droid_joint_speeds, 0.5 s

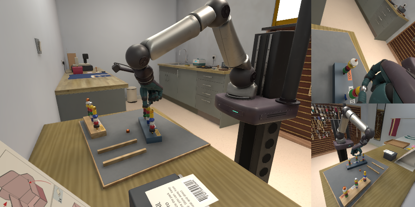R joints -17 43 -6 72 -20 94 143, 549 31 115, 1 -1 -100, -60 -80 0, 3, tips 17 33 106, 18 58 108, 7 45 64, -10 42 58, -22 41 52. Torso joints 659. Base. Camera 703 667 334, -27 -92 -30, -96 29 -2

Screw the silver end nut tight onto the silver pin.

[0.10, 0.14, -0.09, -0.25, 0.46, 0.27, 0.57, 1.00, 0.000, 0.000, 0.000, 0.000, 0.000, 0.000, 0.000, 0.000, 0.000, 0.000, 0.000, 0.000, 0.000, 0.000, 0.000, 0.000, 0.000, 0.000, 0.000]
